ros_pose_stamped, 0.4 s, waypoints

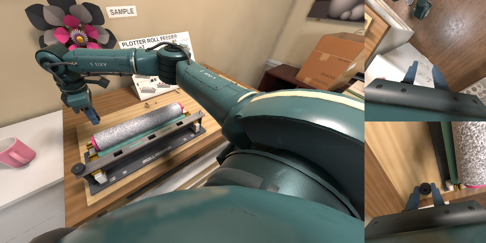R 564 -77 960, 0 1 -100, -96 29 0, 28. L 331 331 1047, 0 0 -100, -34 94 0, 37. Base. Head -45 45. Camera 87 -57 1295, 50 -50 -71, -71 -71 0
right_pose: {position: {x: 0.5643, y: -0.0766, z: 0.9595}, orientation: {x: -0.598, y: 0.802, z: 0.002, w: 0.002}}
right_gripper: {position: 0.0282}
left_pose: {position: {x: 0.3310, y: 0.3311, z: 1.0470}, orientation: {x: -0.173, y: 0.985, z: -0.001, w: 0.002}}
left_gripper: {position: 0.0372}
base: {forward: 0.0000, left: 0.0000, turn_left: 0.000}
head: {pan: -0.785, tilt: 0.787}

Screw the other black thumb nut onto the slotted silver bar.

right_pose: {position: {x: 0.5048, y: -0.1484, z: 1.0057}, orientation: {x: -0.721, y: 0.693, z: 0.004, w: -0.001}}
right_gripper: {position: 0.0006}
left_pose: {position: {x: 0.3312, y: 0.3299, z: 1.0479}, orientation: {x: -0.168, y: 0.986, z: 0.003, w: 0.002}}
base: {forward: -0.0001, left: -0.0003, turn_left: 0.000}
head: {pan: -0.783, tilt: 0.787}
